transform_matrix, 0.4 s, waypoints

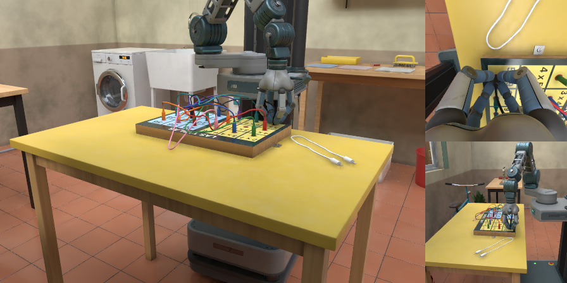R 334 202 55, 0 0 -100, 63 -78 0, 16, tips 0 -18 156, 16 0 156, 0 17 156, -17 0 156. Base. Camera 1447 556 349, -84 -44 -31, -46 89 -1
matrix: 0.778 0.628 0.002 0.334 0.628 -0.778 -0.001 0.202 0.001 0.002 -1.000 0.055; gripper: 0.016; thumb: 0.000 -0.018 0.156; index: 0.016 0.000 0.156; middle: 0.000 0.017 0.156; ring: -0.017 0.000 0.156
base: 0.000 0.000 0.000

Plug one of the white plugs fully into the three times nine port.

matrix: 0.777 0.629 -0.005 0.334 0.629 -0.777 0.000 0.202 -0.004 -0.004 -1.000 0.060; gripper: 0.033; thumb: 0.000 -0.026 0.157; index: 0.025 0.000 0.157; middle: 0.000 0.024 0.157; ring: -0.025 0.000 0.157
